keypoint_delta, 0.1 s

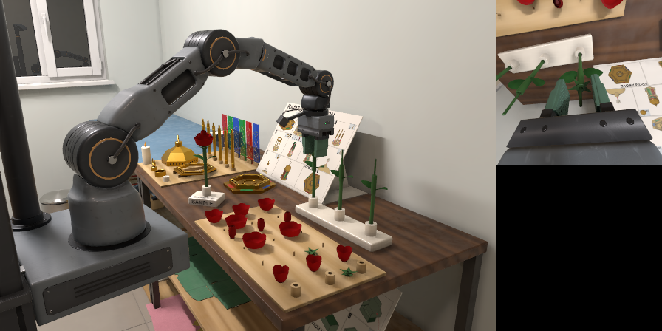R 182 282 1099, 1 100 0, -52 0 86, 39. Base. Camera 476, -1 28 96, 100 2 0

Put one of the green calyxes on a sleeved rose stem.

R499501500506500491495500510 B500500500
